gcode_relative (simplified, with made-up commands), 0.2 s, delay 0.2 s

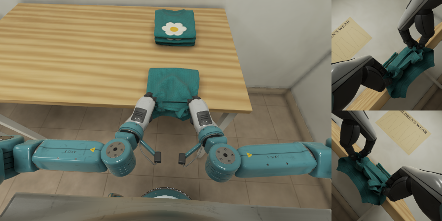R 443 -71 818, 61 7 -79, 77 19 62, 0, tips 16 47 121, 18 61 126, 4 52 123. L 444 64 819, 62 -8 -78, -76 19 -62, 0, tips 16 -45 122, 18 -61 126, 5 -59 125. Base. Camera 167 3 1267, 51 2 -86, 5 -100 0

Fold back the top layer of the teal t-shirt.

T1 G91 G1 X-2.4 Y-0.8 Z-2.5 A0.0 B1.1 C-0.1 S21.9
T1 M100 (thumb) 0.0 -8.1 0.3
T1 M100 (index) 1.4 3.5 -0.2
T1 M100 (middle) 0.0 5.9 1.2
T2 G91 G1 X-1.7 Y0.6 Z-1.7 A0.0 B1.3 C0.0 S21.7
T2 M100 (thumb) 0.1 6.4 0.4
T2 M100 (index) 0.2 -2.3 0.0
T2 M100 (middle) 0.0 -3.8 0.2
